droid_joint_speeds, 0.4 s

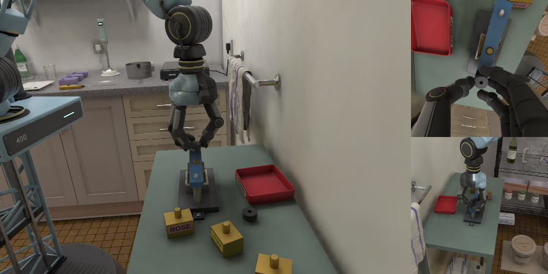R joints -23 27 -27 114 18 43 138, 641 5 107, -1 0 -100, -89 -45 1, 25, tips 0 -21 174, 30 8 173, 0 27 179, -30 6 173. Torso joints 478. Camera 819 -663 403, -21 90 -38, 98 20 -5

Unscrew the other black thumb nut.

[0.34, -0.06, 0.42, 0.01, -0.27, -0.04, -1.56, 0.93, 0.000, 0.000, 0.000, 0.000, -0.003, 0.001, 0.000, 0.000, 0.000, 0.000, 0.000, 0.000, 0.000]
